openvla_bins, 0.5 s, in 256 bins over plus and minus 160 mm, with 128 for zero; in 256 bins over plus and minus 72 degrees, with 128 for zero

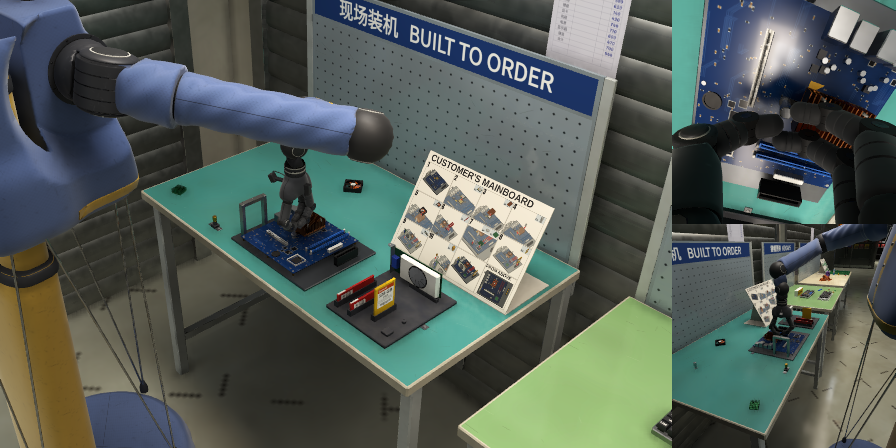R -115 6 2297, -1 83 56, 53 -47 71, 0, tips 0 -12 160, 15 15 162, -15 -1 156. Base. Camera 1309, 1 -84 -54

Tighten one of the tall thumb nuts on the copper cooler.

127 111 131 127 121 124 20 128 110 135 128 148 135 128 143 131 128 128 128
